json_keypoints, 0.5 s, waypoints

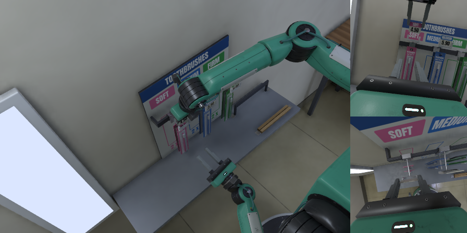R 611 194 415, 38 0 -93, 0 -100 0, 49. L 514 192 255, 93 10 35, 10 -100 2, 35. Base. Camera 96 508 1217, 53 -29 -80, -61 -78 -13
{"right": {"points": [565.9, 194.2, 526.0, 611.0, 228.9, 414.9, 610.7, 159.5, 414.7]}, "left": {"points": [402.0, 180.1, 213.9, 516.6, 164.6, 255.8, 511.3, 219.0, 254.9]}, "base": [0.0, 0.0, 0.000]}

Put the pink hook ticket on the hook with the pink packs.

{"right": {"points": [568.1, 191.5, 508.8, 613.2, 225.1, 397.7, 613.0, 158.3, 397.5]}, "left": {"points": [402.4, 180.8, 214.3, 517.3, 165.3, 255.9, 511.9, 219.7, 255.0]}, "base": [0.0, 0.1, 0.000]}
